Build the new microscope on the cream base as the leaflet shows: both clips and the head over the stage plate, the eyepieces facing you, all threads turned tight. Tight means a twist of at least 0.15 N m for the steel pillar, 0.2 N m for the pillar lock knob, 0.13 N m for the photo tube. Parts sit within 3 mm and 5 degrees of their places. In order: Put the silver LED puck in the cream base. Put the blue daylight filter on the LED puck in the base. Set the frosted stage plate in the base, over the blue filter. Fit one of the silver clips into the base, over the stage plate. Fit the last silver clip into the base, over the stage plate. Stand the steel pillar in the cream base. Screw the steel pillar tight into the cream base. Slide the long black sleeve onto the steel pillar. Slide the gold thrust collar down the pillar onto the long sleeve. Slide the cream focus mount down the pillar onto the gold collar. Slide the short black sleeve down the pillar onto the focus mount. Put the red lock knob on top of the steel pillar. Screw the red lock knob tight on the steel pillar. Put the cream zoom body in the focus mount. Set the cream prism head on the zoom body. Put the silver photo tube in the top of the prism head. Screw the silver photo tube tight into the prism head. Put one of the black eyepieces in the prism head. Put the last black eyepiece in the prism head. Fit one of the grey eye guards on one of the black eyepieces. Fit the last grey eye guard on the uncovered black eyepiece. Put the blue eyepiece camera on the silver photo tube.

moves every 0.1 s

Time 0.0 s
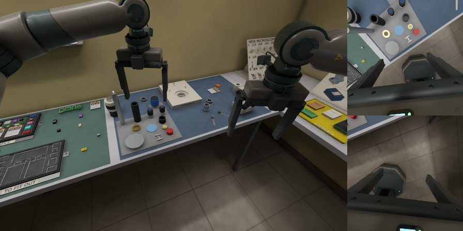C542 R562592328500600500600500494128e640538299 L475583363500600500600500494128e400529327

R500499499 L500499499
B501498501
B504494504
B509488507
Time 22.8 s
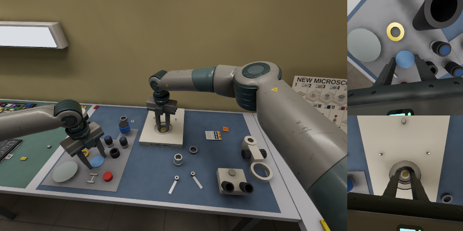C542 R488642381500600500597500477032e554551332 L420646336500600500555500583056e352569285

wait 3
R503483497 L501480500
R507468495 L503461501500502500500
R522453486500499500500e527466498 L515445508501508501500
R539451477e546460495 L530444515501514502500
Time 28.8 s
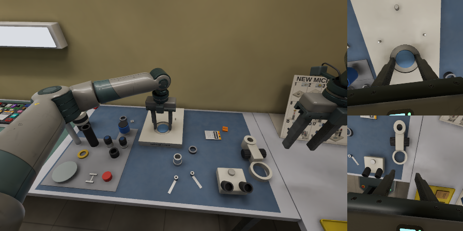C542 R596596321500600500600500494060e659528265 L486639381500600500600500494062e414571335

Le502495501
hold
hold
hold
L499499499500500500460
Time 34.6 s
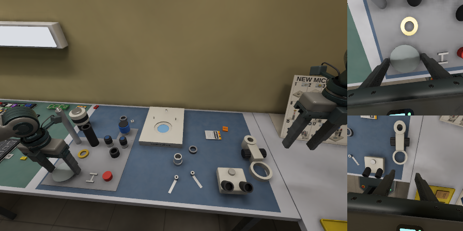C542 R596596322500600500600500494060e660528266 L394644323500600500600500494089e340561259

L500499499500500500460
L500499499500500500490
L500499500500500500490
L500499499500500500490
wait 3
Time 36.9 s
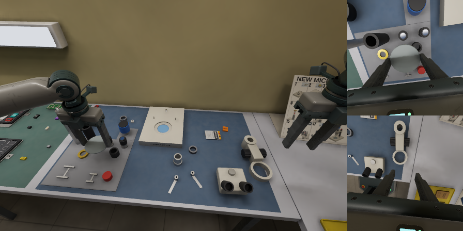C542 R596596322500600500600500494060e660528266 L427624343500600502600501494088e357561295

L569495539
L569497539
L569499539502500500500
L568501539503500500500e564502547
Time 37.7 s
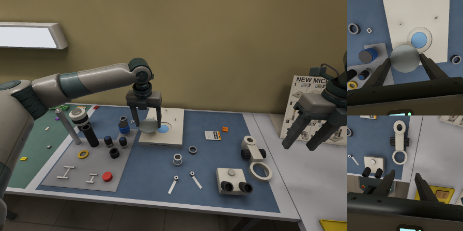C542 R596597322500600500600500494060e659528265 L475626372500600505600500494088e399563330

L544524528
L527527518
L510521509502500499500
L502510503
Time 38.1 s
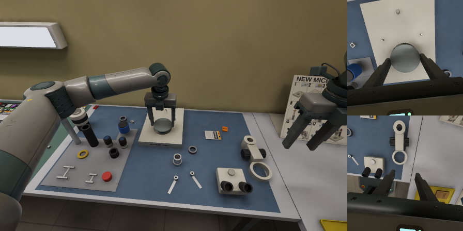C542 R595596321500600500600500494060e659528265 L487634381500600506600500494088e412567335

hold
hold
hold
hold
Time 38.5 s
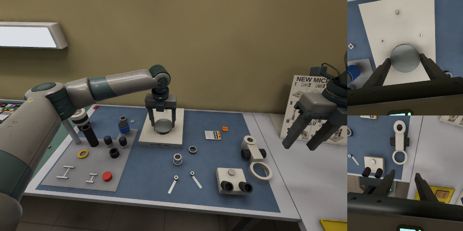C542 R596596321500600500600500494060e659528265 L487635381501600507600500494088e412568335

hold
L498499499
L497499499
hold
hold
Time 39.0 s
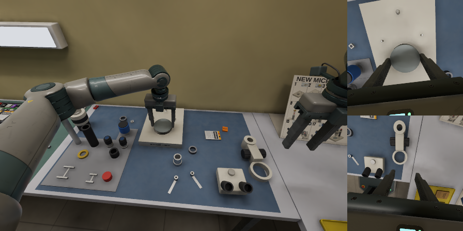C542 R596596321500600500600500494060e659528265 L487635381500600507600500494088e412568335

hold
L499503500
L498506501
L498509500
L499508500
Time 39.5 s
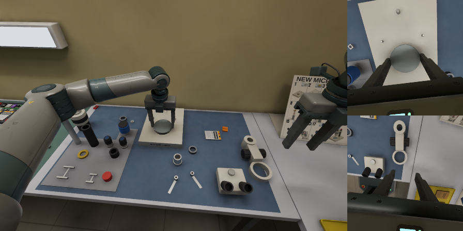C542 R596596321500600500600500494060e659528265 L486637381500600507600500494088e412569335

L499505499
hold
L499500498
L499499497
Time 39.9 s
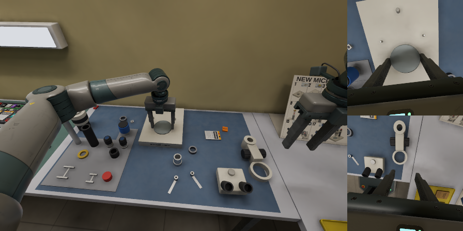C542 R596596321500600500600500494060e659528265 L486638381500600507600500494088e412570335

L499499498498500500500
L500500499496500500500
L500500499495500501500
L500501499495500501500
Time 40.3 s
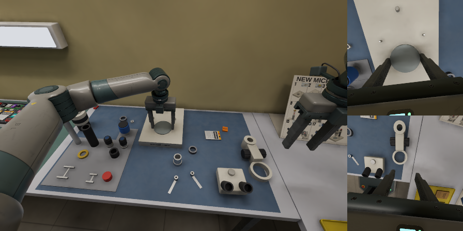C542 R596596322500600500600500494060e659528265 L487639381500600503600500494088e413570335

L499500499
L499500499498500500510
L499499499500500500508
hold
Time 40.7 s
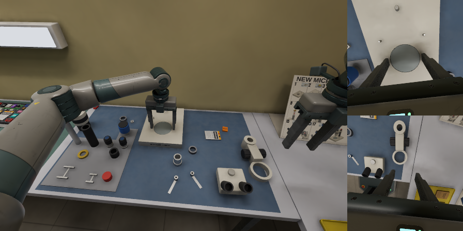C542 R596596321500600500600500494060e659528265 L487639381500600500600500494096e415570335

hold
hold
L499495499
L498492499
L499492499
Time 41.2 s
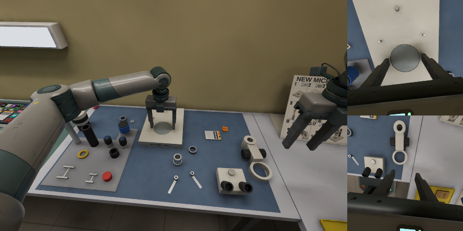C542 R596596321500600500600500494060e659528265 L487638381500600500600500494096e414570335

L499495499
hold
hold
L499499500500500500460
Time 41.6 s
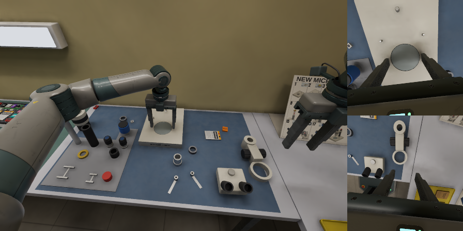C542 R596596321500600500600500494060e659528265 L487637381500600500600500494096e414569335

L499499500500500500460
L499499499500500500460
L499499499500500500478
hold
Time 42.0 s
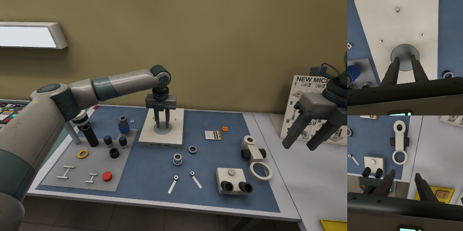C542 R596596321500600500600500494060e659528265 L487637381499600500600501494034e415569336

hold
L499502499
L499506499
L499509499
L499508499
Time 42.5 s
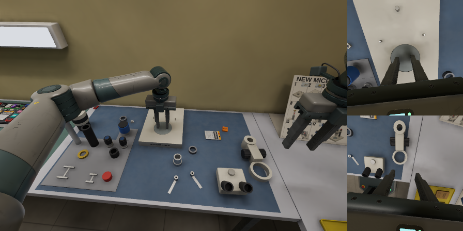C542 R596596321500600500600500494060e659528265 L486639381499600500600501494034e415570335

L499506499
hold
hold
hold
L499500499
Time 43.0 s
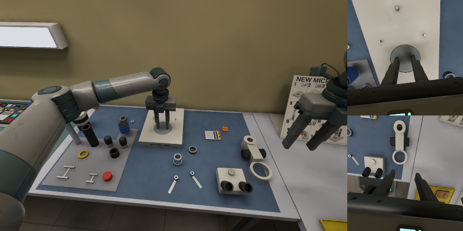C542 R596596322500600500600500494060e659528266 L487639381500600500600500494034e414571336

L499494498
L501481493
L503468483e496481501
L509464462
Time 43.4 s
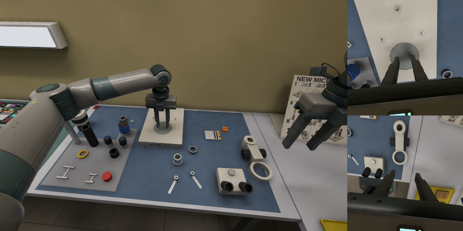C542 R596596321500600500600500494060e659528265 L487634379500600500600500494034e414568335

L514468441500500500497
L518479426
L519487420
L520496418e508502502
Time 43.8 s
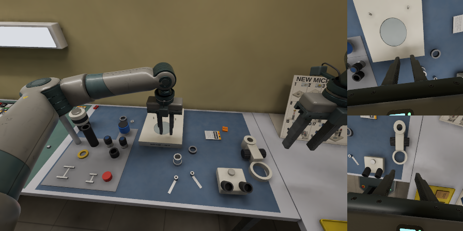C542 R596596322500600500600500494060e659528265 L493626357499600501600501494031e412564335

L520503417
L520511418
L519519423
L514529441
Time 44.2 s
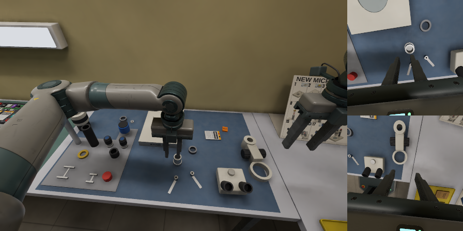C542 R596596322500600500600500494060e659528266 L501629329499600501600501494031e417567337

L509534461
L504526481
L501513492
hold
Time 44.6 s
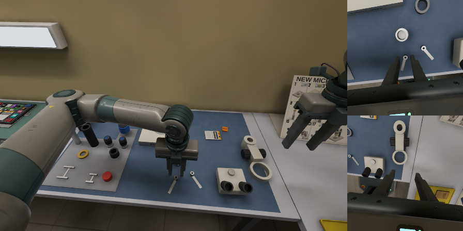C542 R595596322500600500600500494060e659528266 L504638320499600500600501494031e421575337

hold
hold
L499508499
L499517499500500499500
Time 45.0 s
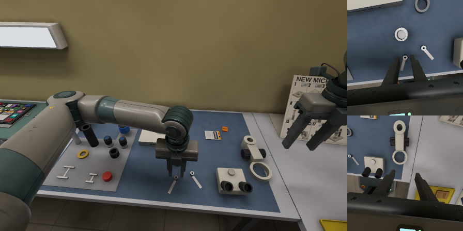C542 R595596322500600500600500494060e659528266 L504639320499600500600501494031e421575337

L499523498
L499522498
L500515498
L499507499
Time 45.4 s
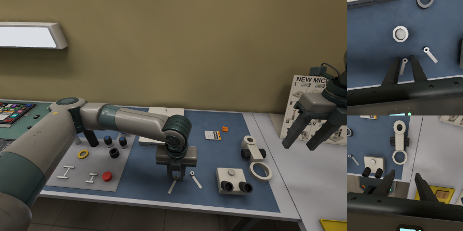C542 R596596322500600500600500494060e659528266 L504646319500600500600500494031e421581335

hold
hold
L499499499500501500469
hold
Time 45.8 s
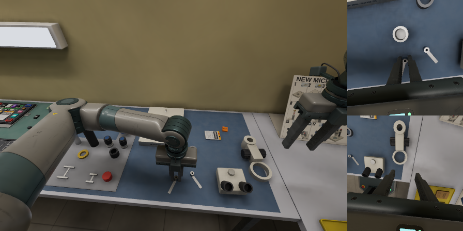C542 R596596322500600500600500494060e659528266 L504647319500600500600500494014e421581335

hold
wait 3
L499481500500499500500
L498462502500497500500
L494447515500492500500
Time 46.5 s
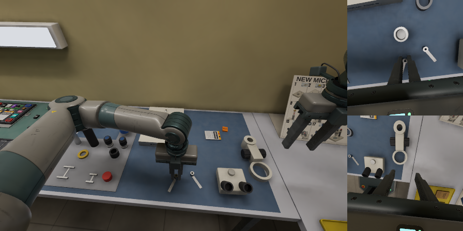C542 R596596322500600500600500494060e659528265 L504641320500600500600500494014e421578336

L488446530500485500500e484461503
L481455550500479500500
L476466563500474500500
L473478571500471500500
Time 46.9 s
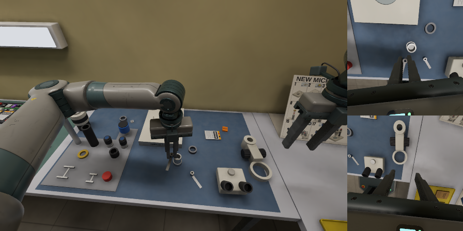C542 R595596322500600500600500494060e659528266 L498625334500600499599500517014e414566336

L472486574501469500500
L471493575501468500500
L471498576501467500500
L471503576501468500500
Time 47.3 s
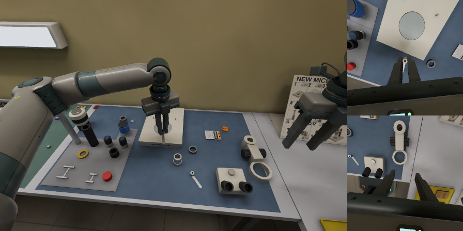C542 R596596322500600500600500494060e659528265 L488621360500600499585500553014e408563334

L471507576502469500500e503499501
L471512574502471501500e510500503
L473516570502474501500e517503505
L478520558502480500500e518508505
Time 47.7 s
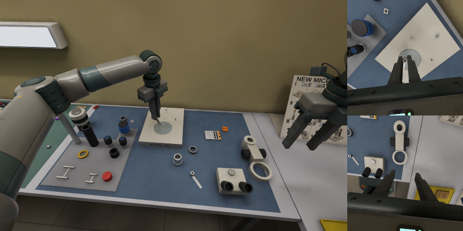C542 R596596322500600500600500494060e659528265 L478625386500600498561501579014e410563335

L484523543502486500500e518510505
L490517524502492501500
L496509510
hold
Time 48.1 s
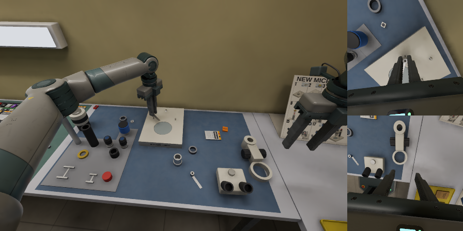C542 R596596321500600500600500494060e659528265 L473631397500600500550500587014e414565336

L500500499500500500500
hold
L499500499
L499500499500500499500
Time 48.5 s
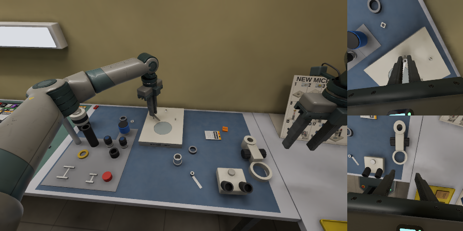C542 R596596321500600500600500494060e659528265 L473631398500600500550500587014e414566336

L499499499496500493500
L499499499492499486500
L498498500489499482500
L497499500489499481500
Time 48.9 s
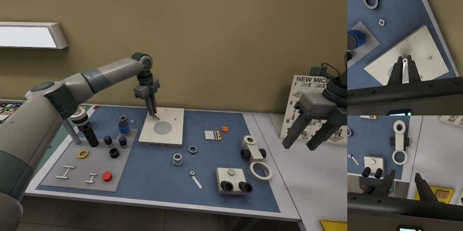C542 R596596321500600500600500494060e659528265 L473631398513599492549500587014e412568335

L498498499493500487500
L499499499497500493500
hold
hold
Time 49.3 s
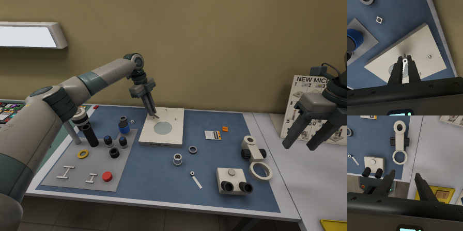C542 R596596321500600500600500494060e660528265 L473631398525596486549500587014e411571334

hold
L498501500
L497503500
L498505499
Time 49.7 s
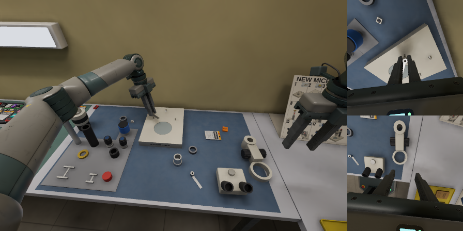C542 R596596321500600500600500494060e659528265 L473632398525596486549500587014e411571334

L499506499
L500507498
L501507498
L501505498
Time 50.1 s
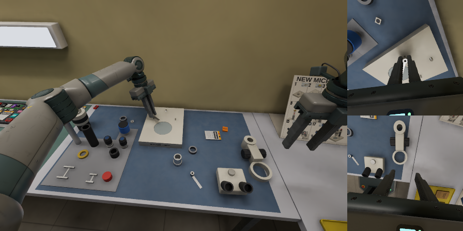C542 R596596321500600500600500494060e659528265 L473635398525596487549500587014e411572334

hold
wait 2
L500503498
L501507497
hold
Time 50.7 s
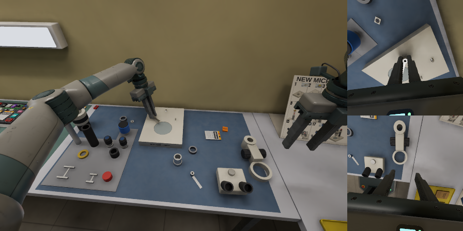C542 R596596321500600500600500494060e660528265 L473636398524596487549500587014e412573334

L501504498500500500512
hold
hold
hold
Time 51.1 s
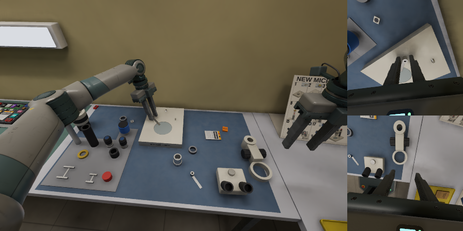C542 R596596321500600500600500494060e659528265 L473637397524596486549500587026e412574334

hold
hold
hold
hold
R486497500 L494483500500501500500
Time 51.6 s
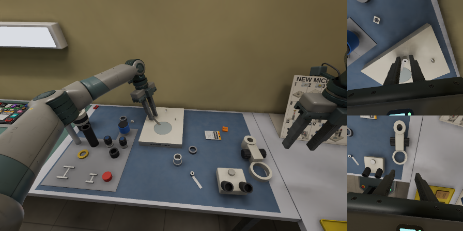C542 R596596321500600500600500493060e659528265 L473637397524596486549500587026e412574334

R470496501 L487466499500504501500
R447503502e475481541 L472451491501509502500e483472497
R431514503500500500472e464480555 L459449480502515503500e469471491
R422524503e455483565 L448450469503520504500e455473486
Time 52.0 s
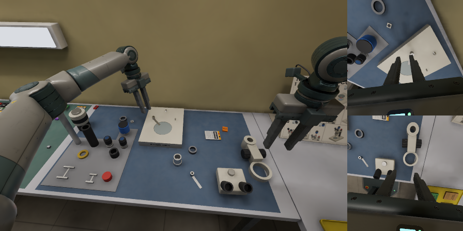C542 R577599322500600500600500493036e652522277 L464621393520597486559500580026e405566333

R420530503e447489569 L444454463504523504534e452477482
R421534503e443496569 L442458459504526504500e450480477
R423537503e438503567 L442461457504527504500e449475473
R424540503e434510564 L441464455505529504500e449472468
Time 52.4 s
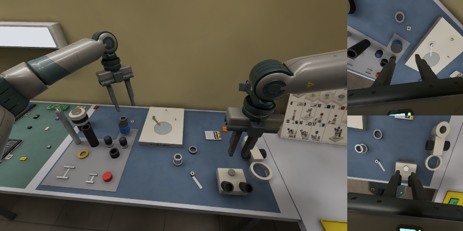C542 R551611323501600500600499493032e632519300 L444607379510599487581499559060e387558324

R425542503e431517560 L441465455505529504500e449469462
R428546503e430524554 L441467454506529504500e449471458
R433550503e433531547 L441468454506528503500e450478456
R449551502e447534536 L442470453505528502500
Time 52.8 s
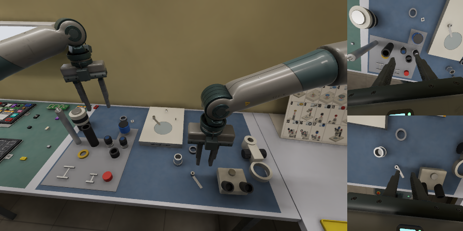C542 R526627324501600499600499493032e607525319 L424596363503600493596499528060e369548308

R467547501 L443471453505526501500
R484532500 L446474455504523501500
R495516500 L451478458504519501500
L460484465503515501500
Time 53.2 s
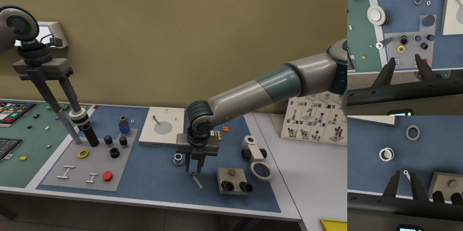C542 R520637324500600500600500493032e597534326 L406587348500600499600500501060e354546290

L469492472502511501500
L482496483
L492499492
hold
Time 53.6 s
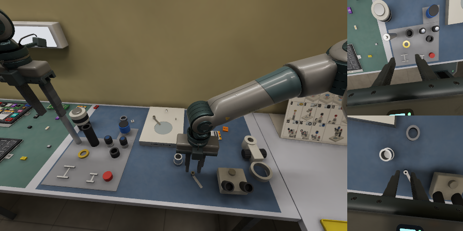C542 R520638324500600500600500493032e598535326 L400586343500600500600500494060e349547281

hold
hold
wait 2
L502498499
R502499499
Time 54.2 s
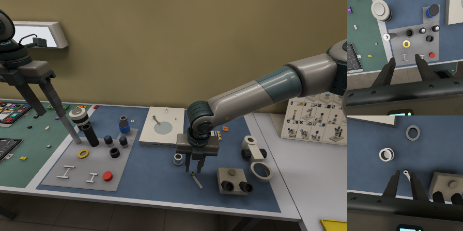C542 R520638324500600500600500493032e598534326 L400586342500600500600500494060e349547281

hold
hold
hold
hold
R501509499
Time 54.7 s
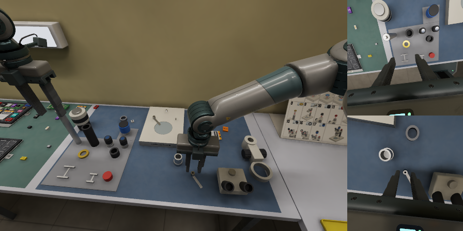C542 R521638324500600500600500493032e598534325 L400586342500600500600500494060e349547281

R501517499
R501524499
R501522500
R501515499500499500500
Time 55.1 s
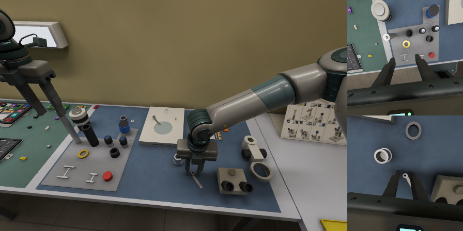C542 R521645324500600500600500493032e597540327 L400586342500600500600500494060e349547281

hold
hold
L501499498
R500499499500500500468
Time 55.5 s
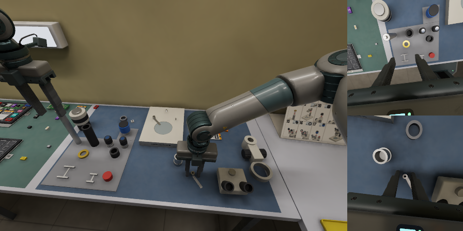C542 R521646324500600500600500494031e597541327 L400586342500600500600500494060e349547281

hold
hold
hold
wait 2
R501482501501502500500
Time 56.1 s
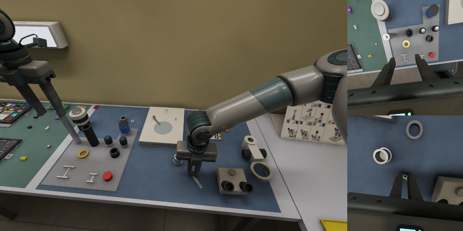C542 R521646324500600499600500494014e597541327 L400586342500600500600500494060e349547281

R500465505501506500500e502476495
R496454522500514500500e501469494
R491455541500523500500e495472496
R487464560499532500500e486484501 L501499499
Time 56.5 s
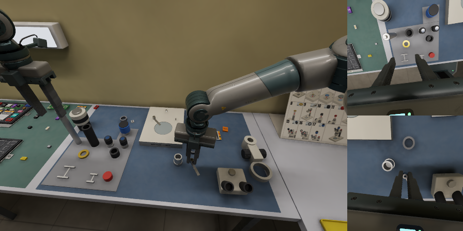C542 R518632334500600500597500475014e597532326 L400586342500600500600500494060e349547281

R484472570500538500500e479493505
R483481576500542501500e471501509
R483487578501544500500e464506511
R483493578502545500500e458509512
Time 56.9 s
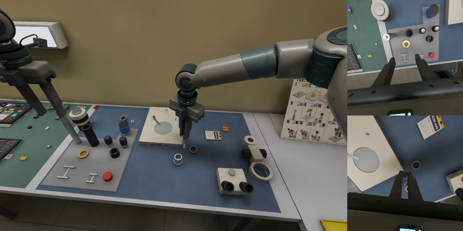C542 R512625360500600498573499431014e588531327 L400586342500600500600500494060e349547281

R483497578502544500500
R484502574502540500500
R485507570502535500500
R487513559502528500500
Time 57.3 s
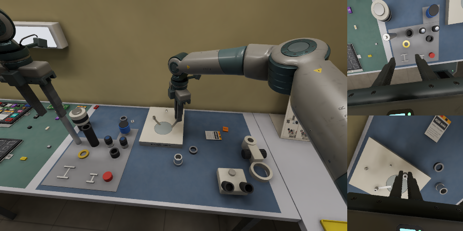C542 R505626385499600498533499406014e571538331 L400586342500600500600500494060e349547280

R490518546502521500500
R494516528502513500500
R498510513
hold
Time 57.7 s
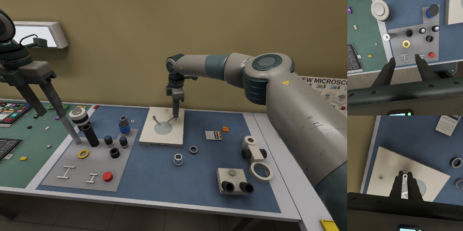C542 R503631395499600500518500402014e559546332 L400586342500600500600500494060e349547280

hold
hold
R502503500500501500500
R503506501
